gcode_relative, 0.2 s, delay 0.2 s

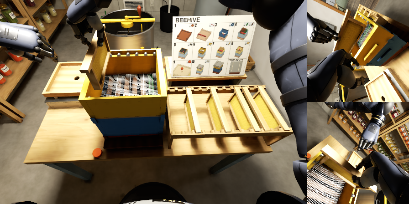R 529 163 458, 17 0 -98, -2 100 0, 7, tips 16 31 124, 15 62 125, 7 45 63, -10 43 56, -22 42 51. L 528 336 401, 43 1 -90, -2 100 0, 22, tips 15 -21 124, 15 -73 126, 6 -44 74, -10 -40 66, -22 -39 59. Base. Camera 124 -2 703, 59 -2 -81, -4 -100 0

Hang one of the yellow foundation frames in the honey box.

T1 G91 G1 X0.0 Y0.8 Z-0.2 A0.0 B0.0 C0.0 S0.0
